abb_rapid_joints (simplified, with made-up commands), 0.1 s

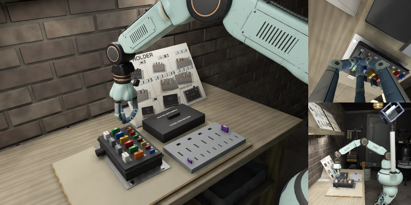R joints -25 51 66 1 55 -160, 573 287 107, 1 7 -100, -100 -7 -2, 0, tips 0 -10 145, 4 5 144, -5 5 144. Torso joints 306. Base. Camera -175 546 555, 80 -41 -44, -48 -87 -6
MoveAbsJ [-25.0,51.0,66.4,0.9,55.3,-159.6], v10, fine, tool0;
g_MoveTo 0.1;
Set_thumb [0.0,-9.7,145.5];
Set_index [4.4,5.4,143.5];
Set_middle [-5.5,5.1,144.1];
Set_torso [305.6];
Set_base [0.0,0.0,0.0];

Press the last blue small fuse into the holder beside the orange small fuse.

MoveAbsJ [-25.0,50.8,66.7,1.0,54.9,-159.6], v20, fine, tool0;
g_MoveTo 31.2;
Set_thumb [0.0,18.1,125.8];
Set_index [-23.6,-14.0,115.8];
Set_middle [22.3,-13.2,116.7];
Set_base [0.0,-0.1,0.0];
